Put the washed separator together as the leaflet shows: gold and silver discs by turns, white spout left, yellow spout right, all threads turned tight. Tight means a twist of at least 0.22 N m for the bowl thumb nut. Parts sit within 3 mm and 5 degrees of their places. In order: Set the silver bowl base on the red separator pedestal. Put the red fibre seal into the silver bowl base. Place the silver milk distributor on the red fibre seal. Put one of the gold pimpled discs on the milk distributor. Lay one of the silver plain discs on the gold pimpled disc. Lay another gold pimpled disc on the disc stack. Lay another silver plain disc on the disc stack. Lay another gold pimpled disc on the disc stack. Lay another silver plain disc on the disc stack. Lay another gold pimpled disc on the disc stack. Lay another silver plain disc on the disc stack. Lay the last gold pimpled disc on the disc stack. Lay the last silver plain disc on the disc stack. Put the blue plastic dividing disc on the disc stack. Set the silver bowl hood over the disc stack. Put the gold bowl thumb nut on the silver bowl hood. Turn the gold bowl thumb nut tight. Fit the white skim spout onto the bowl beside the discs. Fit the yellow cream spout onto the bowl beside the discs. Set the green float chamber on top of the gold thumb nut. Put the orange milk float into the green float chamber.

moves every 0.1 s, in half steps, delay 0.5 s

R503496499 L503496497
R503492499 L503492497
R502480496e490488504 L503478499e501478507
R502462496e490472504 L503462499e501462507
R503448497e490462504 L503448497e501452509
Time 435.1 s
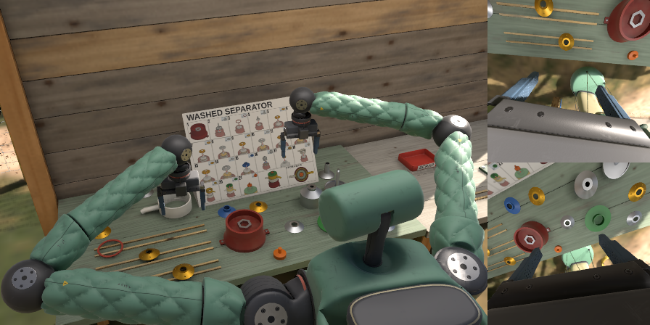C533 R550721605500600500598500518110e671684575 L453721524500600500598500518110e381695424

R503446497e490460504 L503446497e501450509
R503452497e490462504 L503450499e501450507
R503458499e490466504 L503458499e501456507
R503462499e490470504 L503462499e500460506
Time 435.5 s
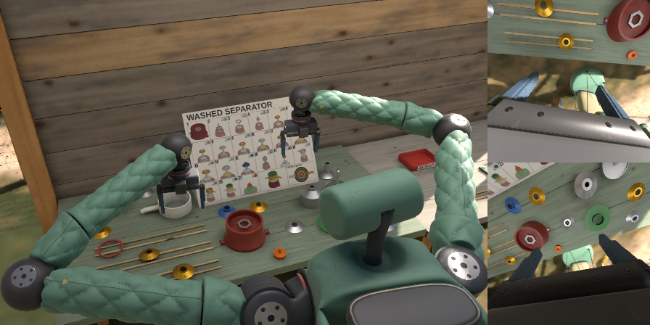C533 R549716605500600500598500518110e671680575 L453716524500600500598500518110e381691425

R503464499e491470505 L503464499e500460506
R503472499e491472507 L502472496e500462504
L503484497
hold
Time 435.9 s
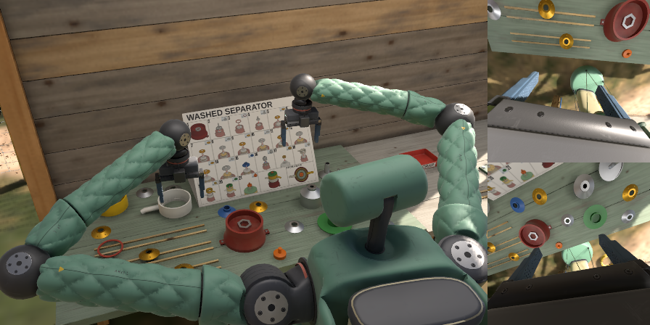C533 R550706605500600500598500518110e671671575 L453706524500600500598500518110e381682425

hold
hold
hold
B501501501
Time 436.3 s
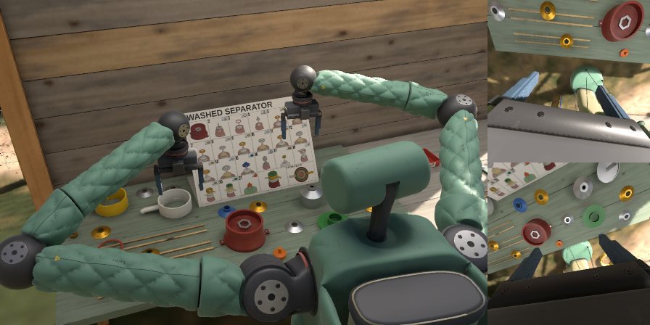C533 R549702605500600500598500518110e671665575 L453701524500600500598500518110e381675424

B505505505
B512513511
B519521518
R493500501 B525528525
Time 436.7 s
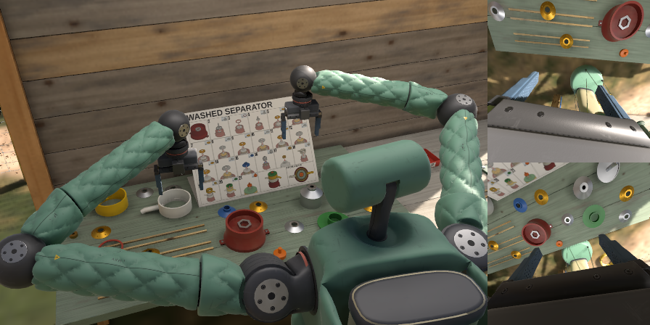C533 R549702605500600500598500518110e671665575 L453702524500600500598500518110e381675424

B528532528
B530534529
B529532528
B525528525
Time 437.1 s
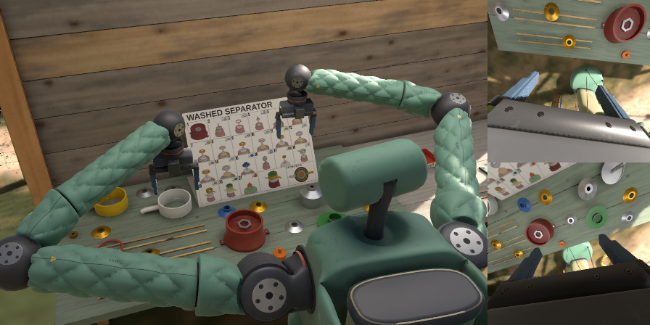C533 R535702608500600500598500522110e660665582 L442701523500600500598500522110e375676422

B518521519
B511512511
hold
hold
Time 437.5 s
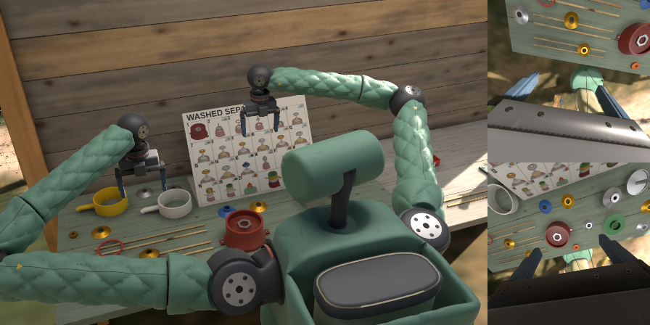C533 R506702613501600500596499529110e631665597 L419702522500600500596500529110e360676414

hold
hold
hold
hold
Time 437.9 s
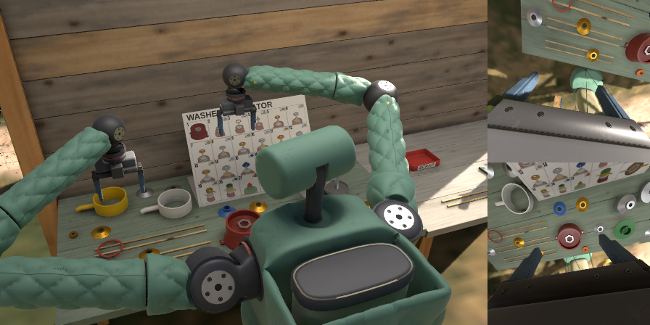C533 R493702614501600500594500533110e619665603 L410702520500600500595500533110e354675411

hold
hold
R507496497 L507496497 E499501
E486509
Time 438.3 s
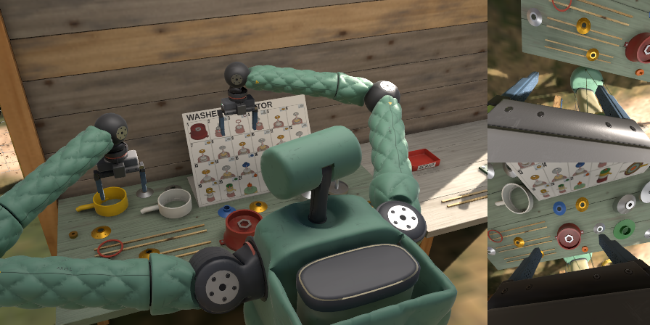C533 R493702614500600500594500533110e618665603 L410702520500600500594500533110e354676410

L501498498 E466523
E449534
E451533
hold
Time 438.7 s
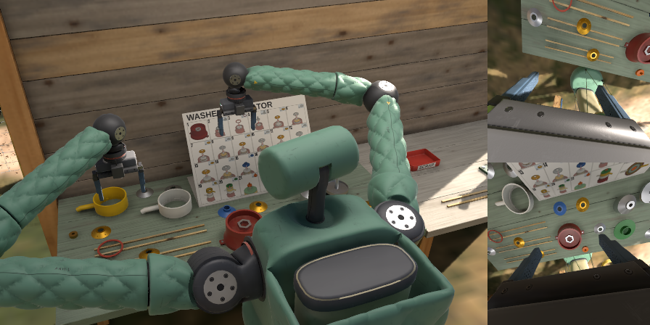C533 R494702614500600500595500533110e618665603 L410702520500600500595500533110e354675411

hold
hold
hold
hold
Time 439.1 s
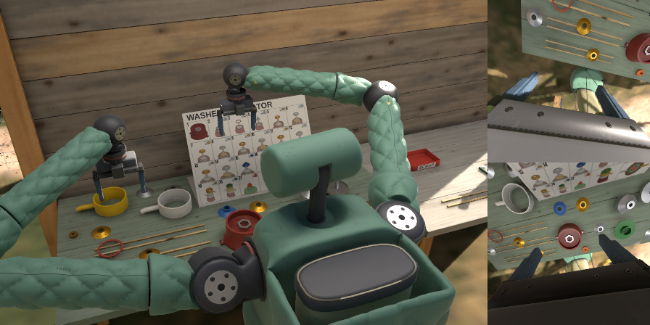C533 R493702614501600500594500533110e618665603 L410702520500600500594500533110e354676411

hold
R503498499
R516504503500502500460 L498506506498500499460
R542518512500504500460 L485526520496500499460e495506526
R568532524500506500460 L472548537492500497460
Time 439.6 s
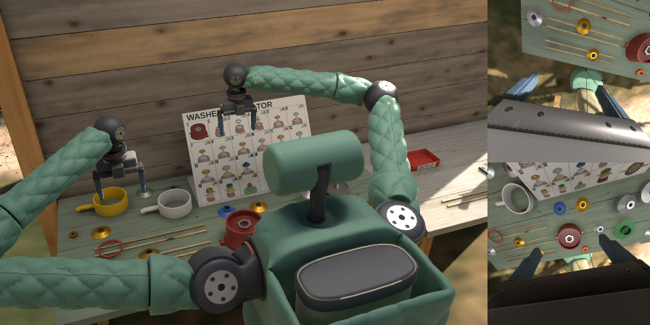C533 R493702614500600500594500533110e618665603 L410702520500600500595500533110e354676411

R584544531500508500460 L465564547489500496460
R594550535500510500466 L458572553489500496460
R596550535500510500500e579536487 L456572555489500496477
R595546533500510500500e575534484 L455572552488500498500
R595548531500510500500e572534481 L455572550490500499500e499476563
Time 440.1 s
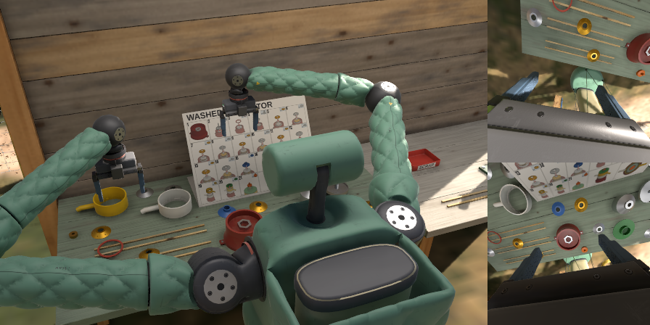C533 R501706617501600500595499530076e625668603 L406708524501600496595500533087e353677414

R595550533500510500500e570536480 L456572553491500497500e502476568
R594548535500510500500e567534479 L456570553491500497500e503480577
R596548533500510500500 L456574553489500496500e503486584
R596550533500510500500 L456576553489500496500e505488589
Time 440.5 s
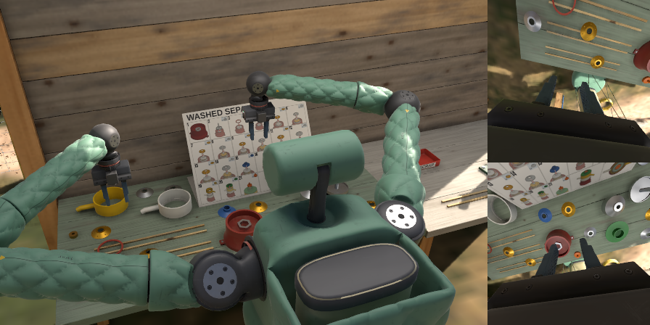C533 R520717625500600500597500523042e644675600 L396724536505599487594500533046e352674423

R594548535500510500500 L460576550490500499500e507494591
R595548533500510500500 L463578544490500499500e507502589
R595548533500510500500 L467584539489500496500e510508594
R596550533500510500500 L470590536489500496500e512514595
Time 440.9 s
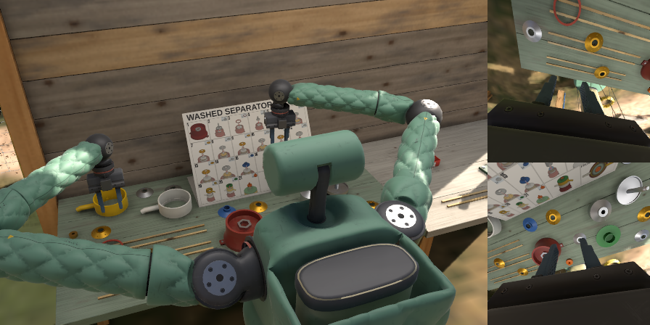C533 R540728632500600500599500516042e661682593 L386741548508597478595500533046e353671437

R596548535502510501500 L474590531491500497500e512522593
R595550533502510501500 L481592523491500497500e512530587
R595550533501510498500 L486590516490500499500e510544580
R591550531501510498500 L492578510492500499500e504562556
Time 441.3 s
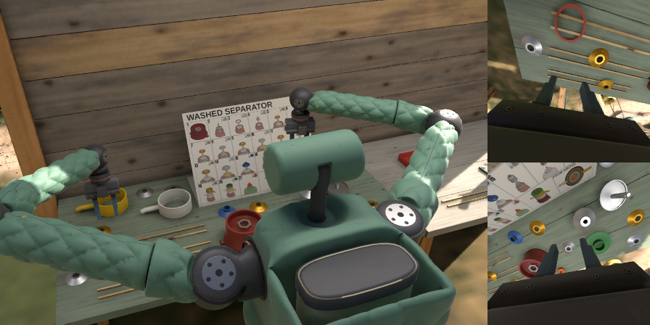C533 R558738639500600499600500509042e675688586 L379756557510595471595500533046e354672453

R585550529500510500500 L495566502494500498500e500570538
R574546526502508501500 L496550499496500499500e498564523
R557538520502506501500 L499530497e500550519
R542534513500504500500
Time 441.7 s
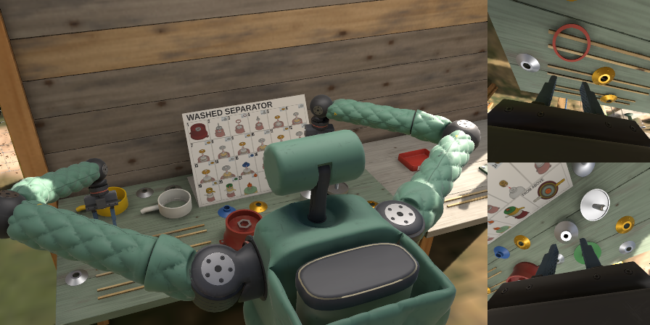C533 R580751648500600500600500501042e687693578 L373779564513591462595500533046e356677468

R523522506 L501500498
R510510501
hold
hold
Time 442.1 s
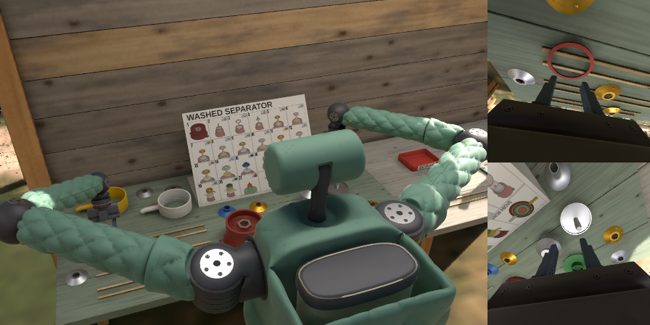C533 R595760653500600500600500495042e694697571 L373790564514590458595500533046e355690470

hold
hold
hold
R499494497 L499494496
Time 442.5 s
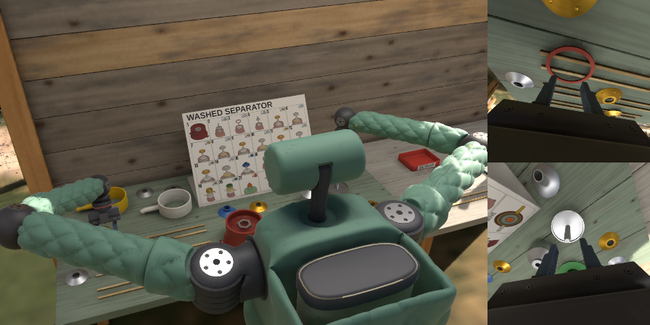C533 R599765655500600500600500494042e695698571 L373791564514590459595500533046e355690470

hold
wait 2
R497522497
R494548498
R496562499
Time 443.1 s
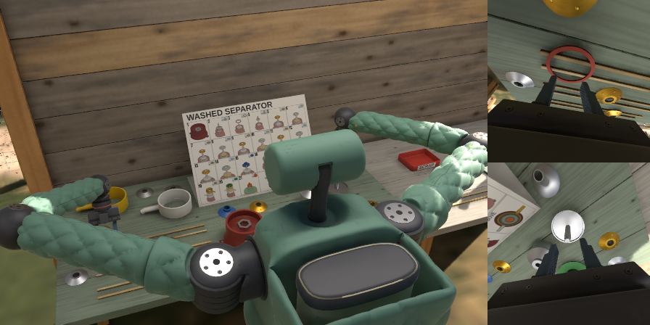C533 R599764654500600500600500494042e694698571 L372791564514590459594500533046e354690470

R501560498
R501550496
R501534498
R499516497
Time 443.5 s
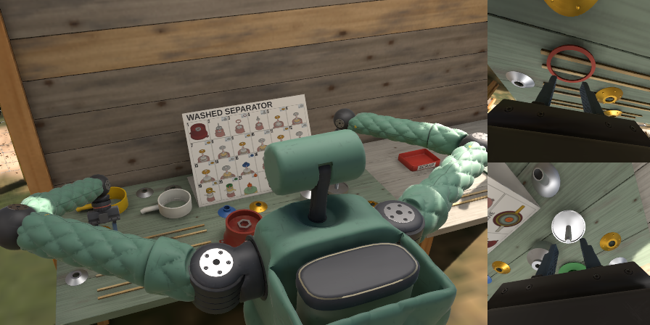C533 R598770654500600500600500494042e694700571 L372791564514590459594500533046e354690470

hold
hold
R501496498500500500460
R501496498500500500460
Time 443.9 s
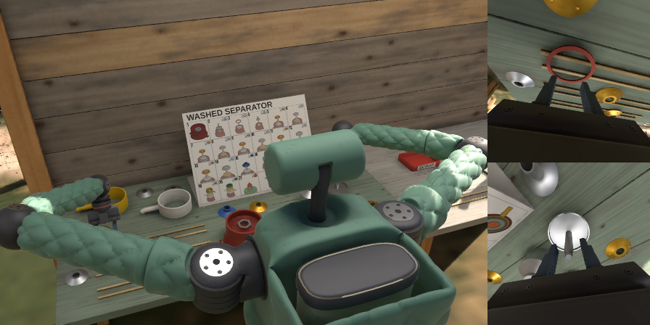C533 R598781654500600500600500494042e693703572 L372791564514590459595500533046e354690470

R501498498500500500460
R501498498500500500476
hold
hold
